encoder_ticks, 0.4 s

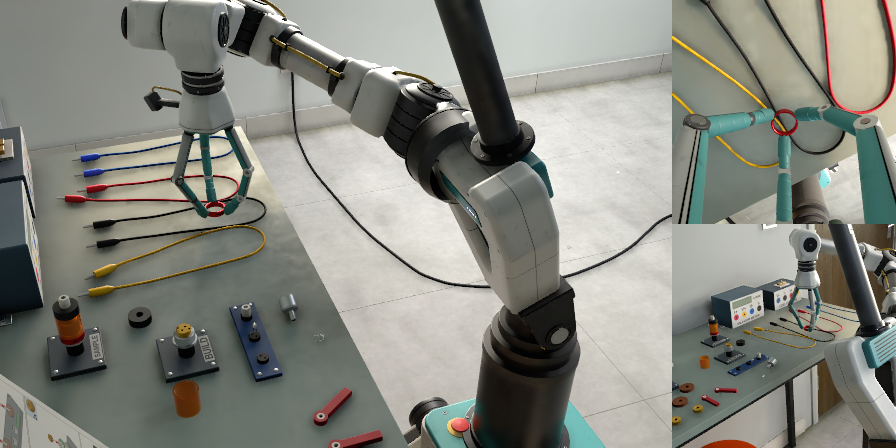R joints 132 58 -80 114 -70 109 34, 487 -208 39, 1 0 -100, -89 -45 -1, 27, tips 0 -19 199, 18 10 199, -18 11 199. Torso joints 95. Camera 668 878 766, -27 -77 -57, -94 33 0
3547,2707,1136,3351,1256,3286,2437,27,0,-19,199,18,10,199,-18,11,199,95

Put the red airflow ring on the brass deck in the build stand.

3610,2515,1056,3237,1285,3225,2436,12,0,-15,198,14,8,198,-13,8,198,94
